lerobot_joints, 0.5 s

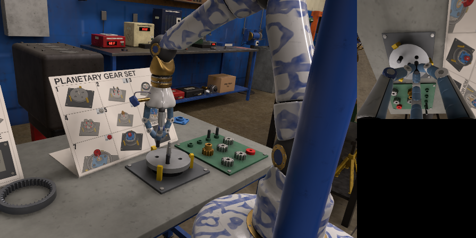R joints 15 22 37 108 -16 55 45, 469 113 112, 0 0 -100, 96 -28 0, 6, tips 0 -10 146, 9 5 147, -11 6 147. Torso joints 505. Base. Camera -254 447 444, 83 -46 -33, -46 -88 7
{"j1.pos": 15.2, "j2.pos": 22.1, "j3.pos": 37.2, "j4.pos": 107.8, "j5.pos": -15.7, "j6.pos": 55.2, "j7.pos": 45.1, "grip.pos": 5, "thumb_x.pos": 0.0, "thumb_y.pos": -10.5, "thumb_z.pos": 146.4, "index_x.pos": 9.3, "index_y.pos": 5.3, "index_z.pos": 146.6, "middle_x.pos": -10.8, "middle_y.pos": 6.2, "middle_z.pos": 146.5, "t1.pos": 505.4, "forward.pos": 0.0, "left.pos": 0.0, "turn_left.pos": 0.0}

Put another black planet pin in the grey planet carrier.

{"j1.pos": 13.6, "j2.pos": 24.3, "j3.pos": 35.6, "j4.pos": 110.1, "j5.pos": -18.1, "j6.pos": 50.7, "j7.pos": 47.2, "grip.pos": 0, "thumb_x.pos": 0.0, "thumb_y.pos": -0.9, "thumb_z.pos": 141.9, "index_x.pos": -4.3, "index_y.pos": -3.0, "index_z.pos": 138.2, "middle_x.pos": 3.4, "middle_y.pos": -1.5, "middle_z.pos": 138.1, "t1.pos": 505.4, "forward.pos": 0.0, "left.pos": 0.0, "turn_left.pos": 0.0}
